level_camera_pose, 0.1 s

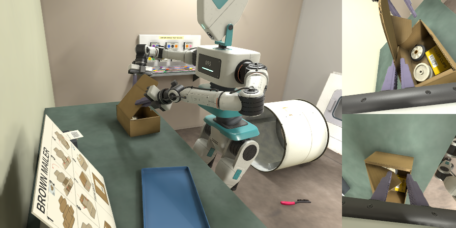R -163 428 1336, -3 92 -40, 91 19 37, 40. L -139 407 1142, -69 41 60, 67 69 30, 9. Base. Camera 554, 1 37 93, 100 -4 0
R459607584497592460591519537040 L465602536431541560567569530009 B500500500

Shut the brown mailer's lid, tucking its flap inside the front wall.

R460608584496592461591520537040 L467603536430539560564572528001
